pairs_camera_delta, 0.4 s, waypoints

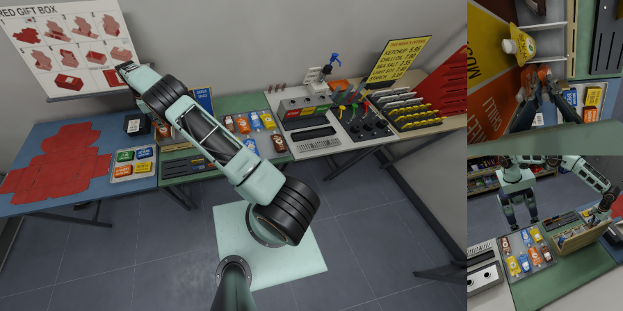R -386 -170 819, 0 48 87, 37 81 -45, 11. Base. Camera 757, 0 -50 -87

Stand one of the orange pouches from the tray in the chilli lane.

position x=+0 y=-3 z=-5 rotation rx=+0.0 ry=+1.3 rz=+2.2 grip=-1 | base forward=+0 left=+0 turn_left=+0.0
